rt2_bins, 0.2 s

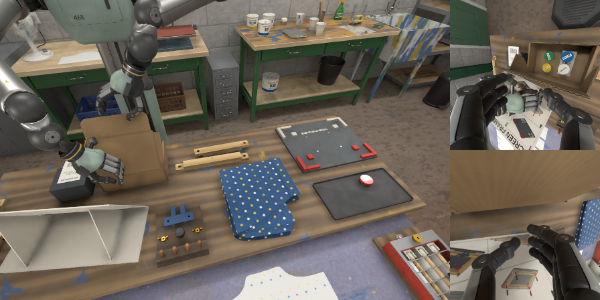R 655 6 131, 0 42 -91, 0 91 42, 12, tips 0 -17 145, 23 13 147, 0 12 147, -23 13 147. L 537 60 313, -1 -57 -82, 2 82 -57, 59, tips 0 40 145, 23 -38 147, 0 -37 147, -23 -38 147. Base. Camera 1187 265 717, -69 16 -71, 24 97 -1

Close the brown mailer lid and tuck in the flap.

0 128 128 128 128 128 128 247 128 130 128 128 126 128 128 126 128 128 126 128 120 98 125 128 128 128 135 128 128 128 128 128 128 128 128 128 128 128 128 128 128 128
